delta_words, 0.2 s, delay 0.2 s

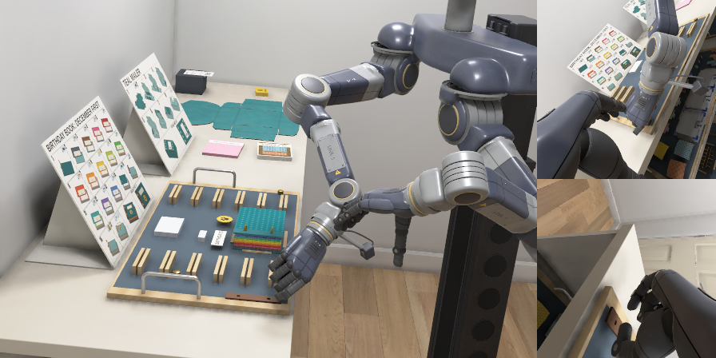R 65 729 1380, -65 76 9, -12 2 -99, 8, tips 17 31 104, 18 65 105, 6 43 70, -10 41 62, -21 40 56. L 226 557 1270, -18 97 18, 70 26 -67, 96, tips 15 12 123, 21 -106 124, 4 -106 125, -13 -107 122, -28 -104 102. Base. Camera 763, 2 34 94, 100 -7 0

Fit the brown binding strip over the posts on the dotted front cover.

R left 17 up 1 near 3 ccw 1 tipright 16 open 14t500490502i499509503m500500504r500500504l500499504 L right 0 tipaway 0 B500500500
